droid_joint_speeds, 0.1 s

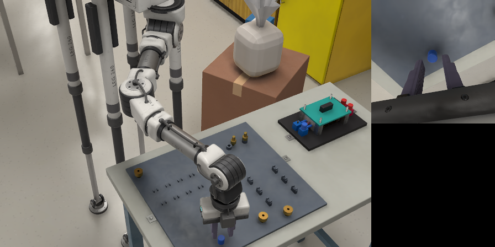R joints 59 90 -87 59 88 -92 -146, 812 -331 45, 0 0 -100, 57 82 0, 30. Torso joints 662. Base. Camera 1258 -885 1038, -54 52 -66, 70 72 0

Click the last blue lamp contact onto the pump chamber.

[0.00, -0.09, -0.03, 0.00, -0.07, 0.07, 0.00, 0.72, 0.000, 0.000, 0.000, 0.00]
